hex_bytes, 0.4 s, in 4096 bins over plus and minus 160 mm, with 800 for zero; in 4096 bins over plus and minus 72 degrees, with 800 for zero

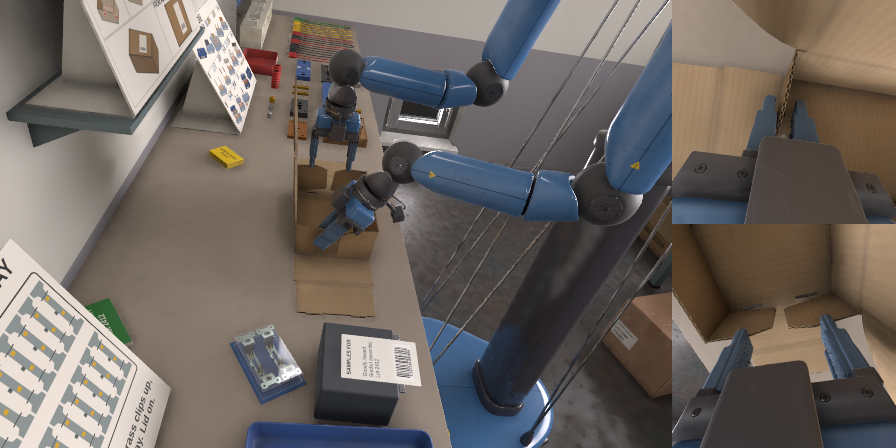R 68 536 959, -1 100 0, -100 -1 -3, 76. L 58 574 721, -54 84 -2, -3 0 100, 20. Base. Camera 623, 9 59 80, 99 -15 0

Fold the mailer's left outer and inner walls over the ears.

80080080080080080031E85E6034E08107307F9CAC800800800
